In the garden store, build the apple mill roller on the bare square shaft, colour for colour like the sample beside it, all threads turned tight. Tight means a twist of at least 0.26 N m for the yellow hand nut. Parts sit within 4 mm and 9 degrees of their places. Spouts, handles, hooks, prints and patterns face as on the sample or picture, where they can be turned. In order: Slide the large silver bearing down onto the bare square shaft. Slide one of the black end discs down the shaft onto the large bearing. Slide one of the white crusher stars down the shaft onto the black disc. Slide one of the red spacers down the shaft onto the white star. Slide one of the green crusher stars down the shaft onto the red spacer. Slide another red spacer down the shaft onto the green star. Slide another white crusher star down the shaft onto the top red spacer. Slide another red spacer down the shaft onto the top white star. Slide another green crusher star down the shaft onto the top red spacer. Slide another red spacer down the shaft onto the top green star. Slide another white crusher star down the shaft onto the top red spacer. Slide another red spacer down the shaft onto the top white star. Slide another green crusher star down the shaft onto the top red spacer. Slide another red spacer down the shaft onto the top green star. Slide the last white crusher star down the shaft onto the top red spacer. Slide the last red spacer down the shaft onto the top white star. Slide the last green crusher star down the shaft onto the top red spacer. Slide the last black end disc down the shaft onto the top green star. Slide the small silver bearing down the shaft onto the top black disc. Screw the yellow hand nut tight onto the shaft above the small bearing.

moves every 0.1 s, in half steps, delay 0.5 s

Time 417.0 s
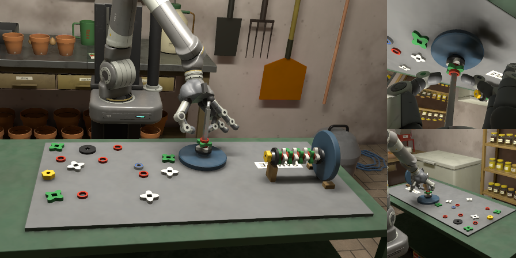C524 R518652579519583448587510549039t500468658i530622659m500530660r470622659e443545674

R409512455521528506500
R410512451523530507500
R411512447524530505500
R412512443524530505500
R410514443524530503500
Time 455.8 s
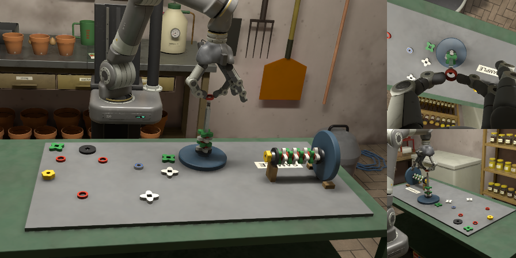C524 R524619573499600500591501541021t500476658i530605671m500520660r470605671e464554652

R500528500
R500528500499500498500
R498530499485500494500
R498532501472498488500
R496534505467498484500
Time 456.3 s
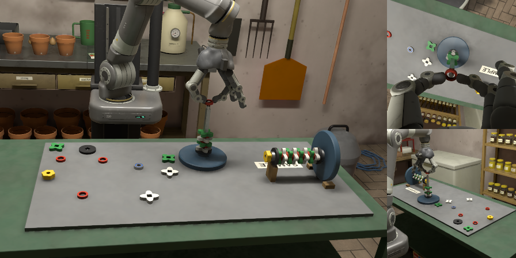C524 R524625573497600497591504541021t500476658i530605671m500520660r470605671e464554652

R497540503467498484500
R498542501467498484500
R497542503465498484500
R497538503465498484500
R499534504469498485500
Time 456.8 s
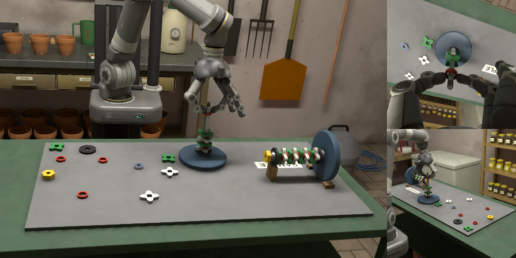C524 R524633573503599483591504541021t500476658i530605671m500520660r470605671e460551657

R499522502480498490500
R499510502t500501499m500497499
R500504500t500501500m500499500
Rt500499500m500501500
R498502499t500498500m500502500
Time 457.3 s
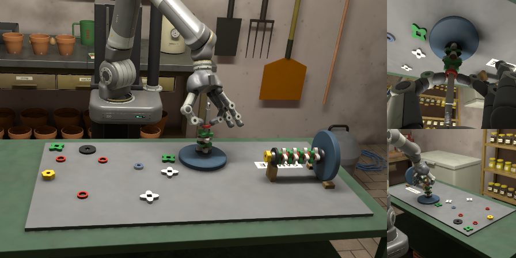C524 R524645573518586452591504541021t500476657i530605671m500520660r470605671e448546670

Rt500496500m500504500
Rt500496500i500505497m500505500r500505497
Ri500512492r500512492
Ri500514490r500515490
Ri500513491r500512490
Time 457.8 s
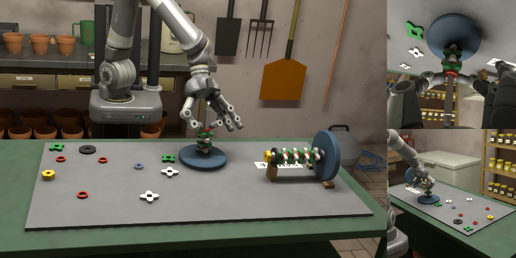C524 R524646573520584449591504542022t500475658i530605671m500521660r470605671e447546671

Ri500509493r500508493
Rr500505496
Rr500504497
Ri500501499
Ri500501499
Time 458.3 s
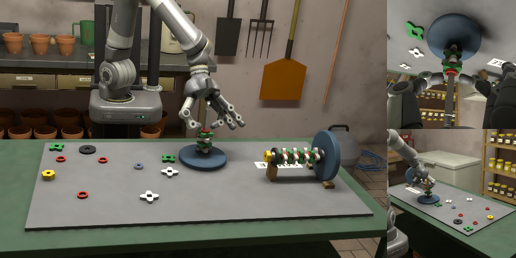C524 R524647573520584449591504542031t500472657i530617663m500526660r470618663e447546671

hold
R500498500t500496500m500504500
R498490506
R494484515m500504500
R483484539
R470486560
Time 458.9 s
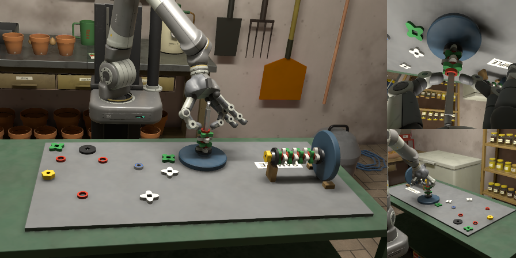C524 R524647573520584449591504542032t500471657i530624657m500526660r470624658e447546671

R450490571
R435496565500502500500
R417498534504506501500e431502538
R401498503509514505500e445504526
R398500477515522504500
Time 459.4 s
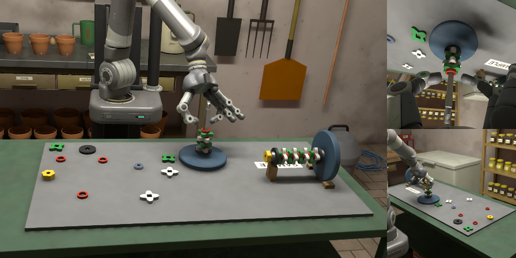C524 R521643581520584449591504542040t500468657i530624657m500531660r470623658e439545677

R403500460517530505500
R417504443519534506500
R427512427520536504500
R446518412520536504500
R466522403520534502500
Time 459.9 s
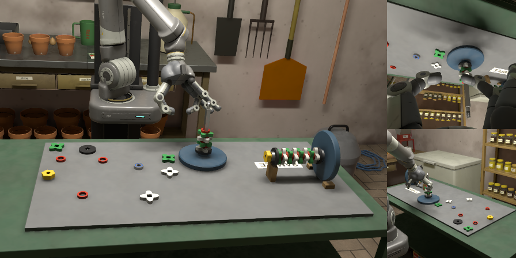C524 R500642589516586451594503535040t500467657i530624657m500531660r470623658e424545686

R481526399519534499500
R490526397517532499500
R498526399517532499500
R506528402516532496500
R509530403514530494500
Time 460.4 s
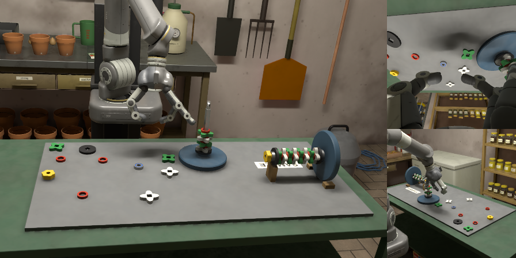C524 R479646567499595468600502501040t500467657i530624657m500531660r470623658e439545673

R511528405514530494500
R515528406515530492500
R518528407513530491500
R519526412509526492500
R519524420506518493500
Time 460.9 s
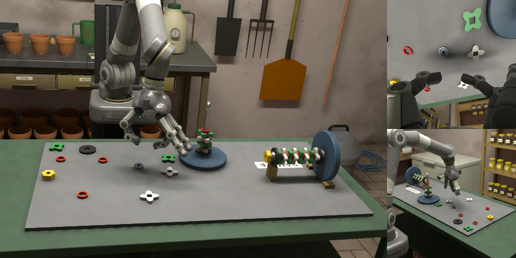C524 R479654540494599486596501471040t500467657i530624657m500531660r470623658e462557642

R516518438504510495500
R510510459
R504502480
R502498494
R501500498
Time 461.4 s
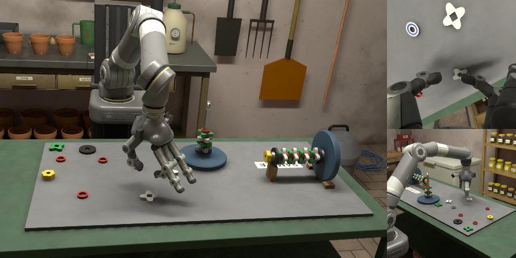C524 R484662516499600500585501447040t500467657i530624657m500531660r470623658e468581613

hold
hold
R500504500
R500514500
R500532500500502500500e511506499
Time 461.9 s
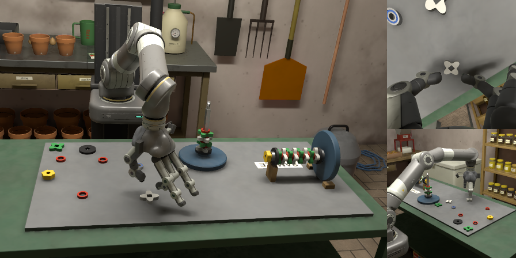C524 R486663510500600500584500446040t500467657i530624657m500531660r470623658e468588607

R502548499
R502546499500502500500
R500530500t500503501m500499500
R500514500t500507501m500495500
R499508502
Rm500495500
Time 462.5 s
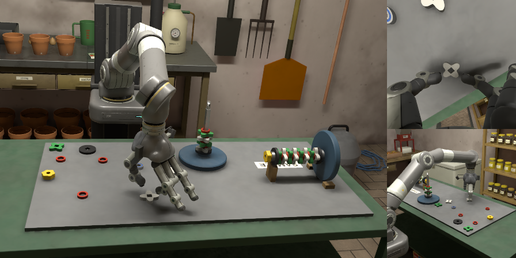C524 R486670510500600500584500445040t500467657i530624657m500531660r470623658e469590607

Rt500499500m500495500
Rt500498499i500499501m500497499r500501499
Rt500501498i500495505m500495497r500498502
Rt500504497i500493506m500494496r500493505
R500494500t500504498i500493506m500496498r500491508
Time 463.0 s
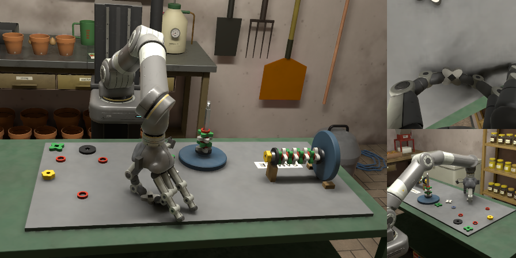C524 R486675510500600500583500445031t500473658i530624657m500527660r470623658e470590606

R500484500t500504499i500492506m500495499r500491507
R503468505i500492506r500493505
R507450512i500492506m500495499r500494504
R516434525500498500500i500492505
R524426540i500495503r500496503
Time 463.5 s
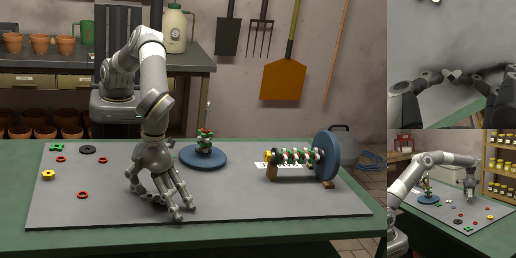C524 R486674510500600500583500445030t500472657i530619662m500525659r470617664e470590606

R531422553500496500500i500498501r500496502
R535422560500494500500i500497502r500499501
R536424563502494501500
R538428563502496501500i500498501r500500499
R540432564502496501500r500503498
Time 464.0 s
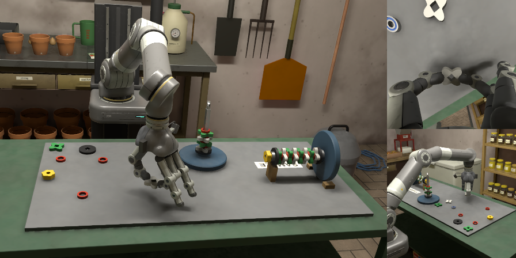C524 R488662514500600500584500446029t500472658i530607671m500525660r470609670e470585610

R541432568502494501500
R541434568502494501500i500499500e506468552
R542438570502494501500e506472552
R545446574502494501500i500498501
R546452578502496501500i500497501
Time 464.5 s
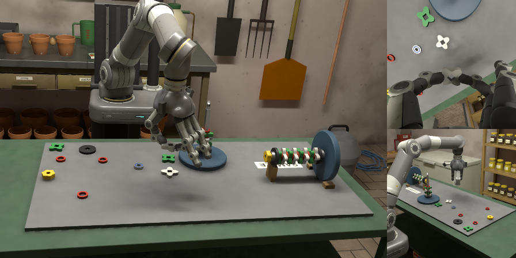C524 R499639532500600499586499450029t500472658i530604672m500525660r470605672e471569627

R547460580502496501500
R549470581502494501500
R543482573
R538494563502498501500
R528502548
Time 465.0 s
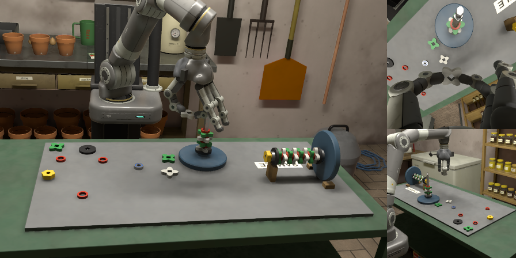C524 R510624550500600499589499454029t500472658i530602673m500525660r470610669e471561640

R516502530
R509502513
hold
hold
hold
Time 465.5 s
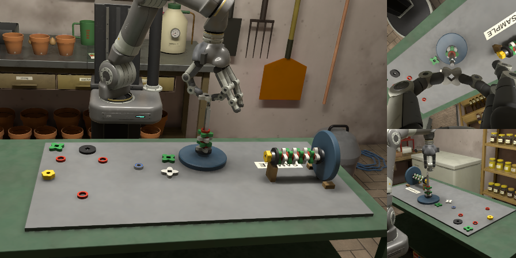C524 R522619570500600500590500457029t500472658i530600674m500525660r470610669e468555652

R498500501
R498506501
R499512502500498500500
R500516500
R500518500
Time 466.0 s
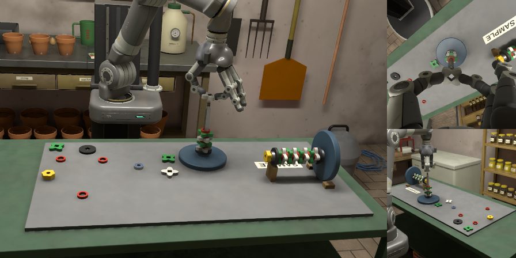C524 R524619573500600500590500457029t500472658i530600674m500525660r470610669e468554654

R498522499
R500526500
R500528500
R499528502
R500530500498500499500
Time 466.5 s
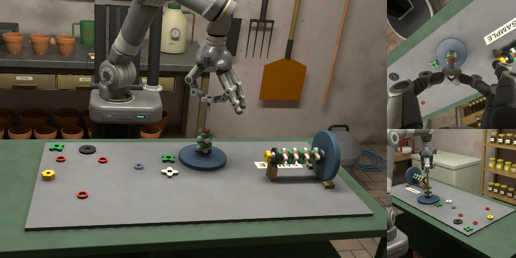C524 R524622573500600500591500458029t500472658i530600674m500525660r470610669e468554654

R500536500
R500546500
R498554499
R500552500
R500542500
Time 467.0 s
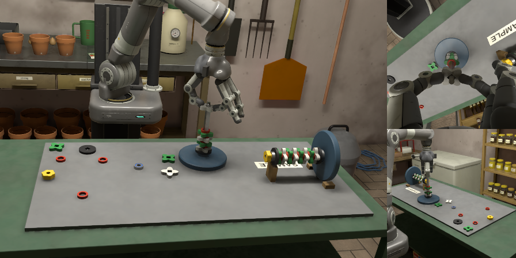C524 R524630573500600500591500458029t500472658i530600674m500525660r470610669e468554654

R500528500
R498516499t500502499m500497499
R498506499t500501500m500499500
R500502500t500499500m500501500
Rt500498500m500502500
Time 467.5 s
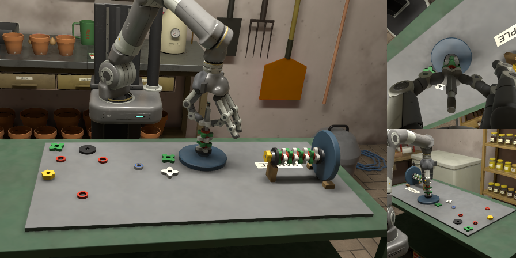C524 R524644573500600500591500458029t500472658i530600674m500525660r470610669e470555653

Rt500496500m500503500
hold
Ri500509495m500502500r500505496
R499498502t500499500i500515491r500507495
R501492504i500516490r500510492
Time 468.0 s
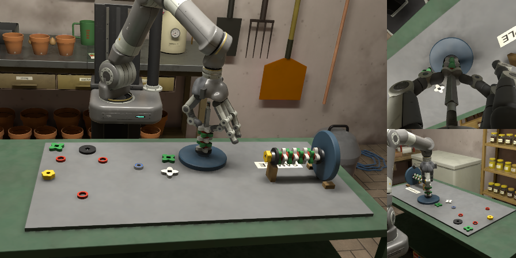C524 R524646573500600500591500458031t500472658i530600674m500526660r470610669e470555653

R506484514i500513491r500508494
R517482534i500510492
R531486551t500501500i500508493m500499500r500508493e500494527
R555490539t500503499i500504497m500496498r500505496e523506513
R579494515t500501500i500503498m500499500r500504496
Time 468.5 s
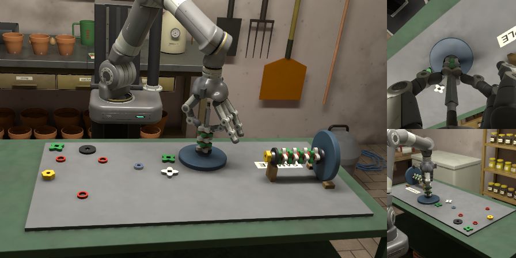C524 R524646573500600500591500458037t500468658i530610668m500529660r470613667e470555653

R594500486t500503499i500499501m500496498r500500499
R599500468t500499500i500500499m500501500r500502498
R593500452t500501501i500501499m500501501r500503497
R582502440r500503497
R556504429t500501500r500503497
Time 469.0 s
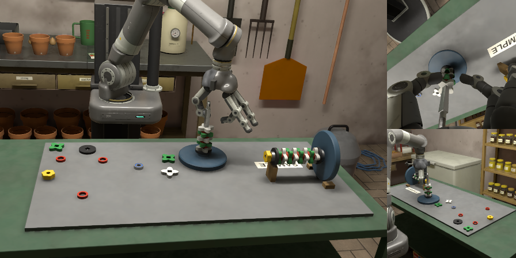C524 R534642582500600499591500458034t500469657i530624657m500527659r470623658e470555658

R529502421r500503497
R501502417r500503497
R466504415
R434508425r500507494
R410510445
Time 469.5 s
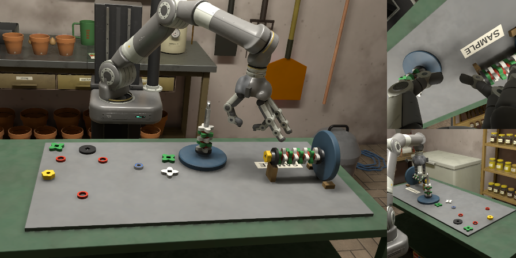C524 R559642568499600500591501458034t500470658i530625656m500527660r470619662e493575641

R399510467r500508493
R395510482r500503497e453442524
R392512492
R392514498
R392514500
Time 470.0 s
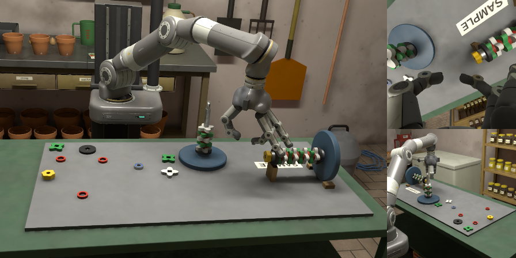C524 R548644548500600500591500458033t500471658i530625656m500528660r470622660e490582628

R393514504
R394514507
R396514507
R394514507
R391514508
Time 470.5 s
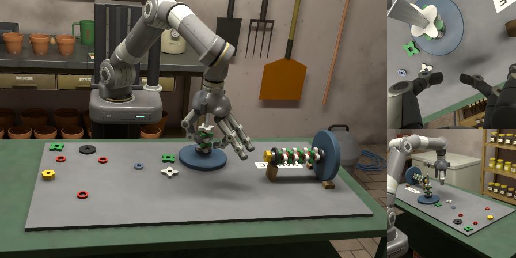C524 R521648546501600500591499458033t500471658i530625656m500528660r470625657e479569633

R391514508
R393514509e469486514
R393514509e471488513
R396514507
R394514507
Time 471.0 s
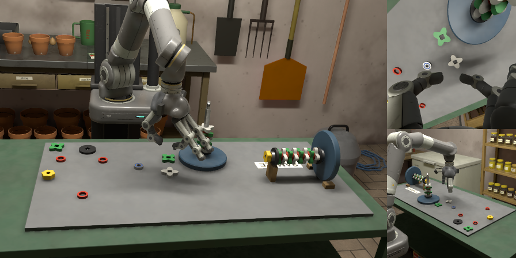C524 R488652548501600499591499458033t500471658i530625656m500528660r470625657e462558640

R391516508
R393514509
R393514509500502500500
R396516507
R394516507
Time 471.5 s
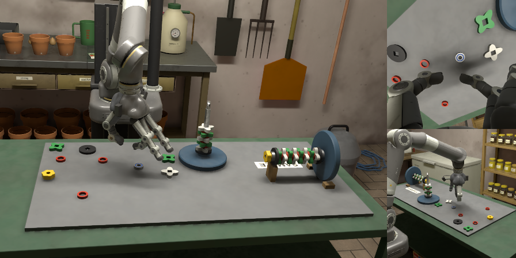C524 R459657550501600500591499458033t500471658i530625656m500528660r470625657e453554643

R400514508
R410512507
R432508505
R456506502e497504489
R475502501
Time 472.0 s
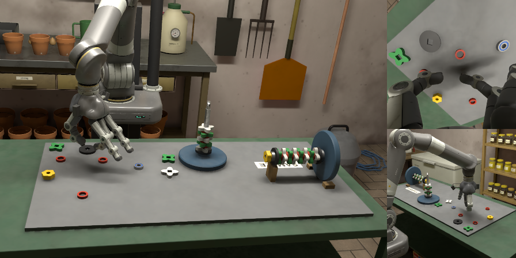C524 R432660552501600500590499457033t500471658i530625656m500528660r470625657e446553643

hold
R498500501
hold
hold
R502510501
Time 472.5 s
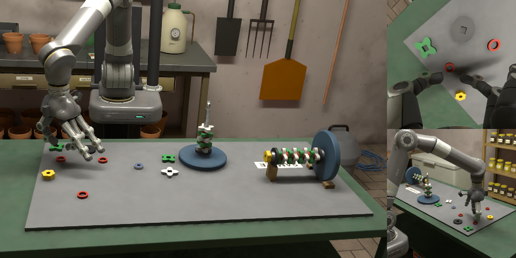C524 R412663554501600500590499457033t500471658i530625656m500528660r470625657e441554640

R502522501
R502538499
R502550501
R500542500499500502500
R500526500t500504500m500496500
R500512500500500500500t500505500m500495500
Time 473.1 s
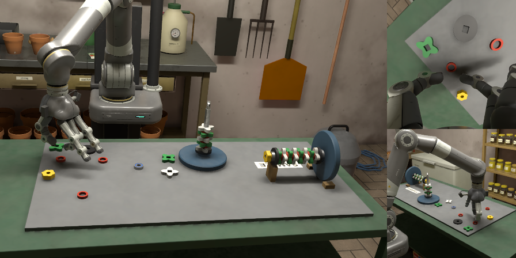C524 R412664554501600500590499457033t500471658i530625656m500528660r470625657e441554639

Rm500495500
R500500500t500503500m500495500
Rt500503500m500498500
Rt500499499i500498501m500498498r500499501
Rt500500498i500494505m500496497r500494505
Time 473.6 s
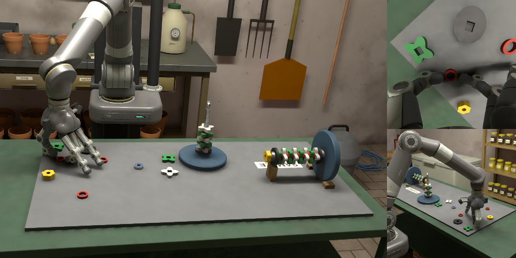C524 R412674554500600500590500457032t500471658i530625656m500527660r470625657e442557635

R500498500i500493506r500493506
R500490500t500503499i500493505m500495499r500492506
R500476500i500492506m500496500r500492506
R504456501i500492506r500492506
R512436503i500493505m500496499r500492505
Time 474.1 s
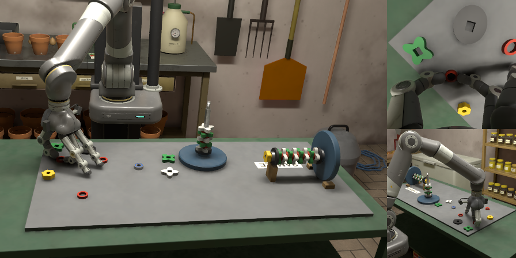C524 R412675554500600500590500457024t500475658i530624658m500522660r470624657e442557634

R532422505500496500500t500503499i500492505r500492505
R550416508500492500500i500492505r500492505
R566420511502488501500
R576426512502486501500t500503499
R583432514502486501500r500499500
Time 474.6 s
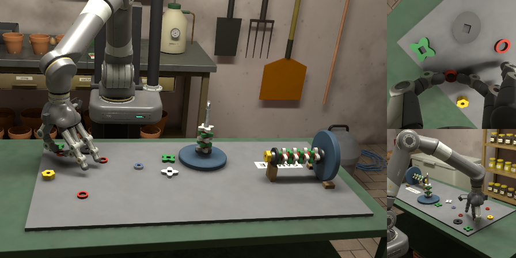C524 R413665554500600500590500457023t500475657i530611667m500521660r470611668e441554639

R589438515500486500500r500501499
R589444515501488498500i500501499
R591448516502488499500
R594450515502486501500
R597454518502486501500
